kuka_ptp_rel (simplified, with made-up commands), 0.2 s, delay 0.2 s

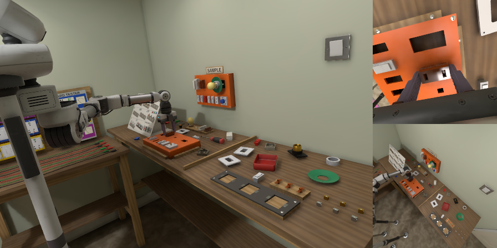R joints -58 96 95 74 83 87 77, 817 223 68, 0 0 -100, 100 -4 0, 57. Torso joints 644. Base. Camera 132 -922 465, 56 78 -26, 79 -60 -13

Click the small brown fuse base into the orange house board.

PTP_REL {A1 0.14, A2 -0.94, A3 0.69, A4 -0.05, A5 0.69, A6 -0.89, A7 -0.08}
GRIP(44.7)
